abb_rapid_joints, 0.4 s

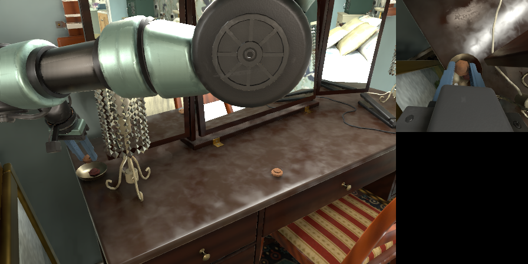R joints -7 82 108 66 -103 -48 27, 529 -328 809, 3 -42 -91, -99 -16 3, 27. Torso joints 563. Camera 31 278 1230, 25 -86 -44, -96 -26 -2
MoveAbsJ [-6.6,82.1,108.3,66.2,-103.4,-48.1,26.6], vmax, fine, tool0;
g_MoveTo 26.8;
Set_torso [563.1];

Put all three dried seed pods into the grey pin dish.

MoveAbsJ [-2.5,78.4,107.0,58.4,-105.6,-49.2,35.2], vmax, fine, tool0;
g_MoveTo 20.9;
